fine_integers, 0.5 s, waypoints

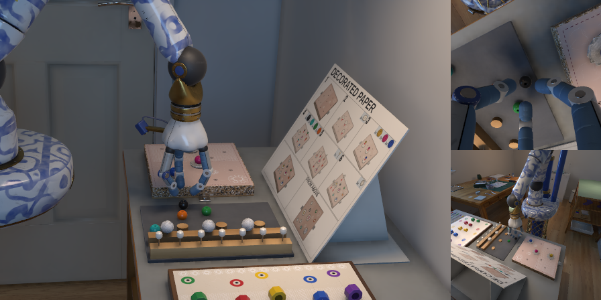R 448 7 837, 0 0 -100, 82 58 0, 28, tips 0 -22 146, 19 11 147, -19 11 147. Base. Camera 254 -1365 1474, 18 91 -37, 98 -18 5
44780,672,83693,-14407,-27868,-19,2808,0,-2215,14649,1906,1094,14687,-1919,1074,14688,0,0,0

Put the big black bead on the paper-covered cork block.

44928,648,80449,-14417,-27883,10,2784,0,-2224,14648,1922,1091,14683,-1855,1100,14682,12,2,-1
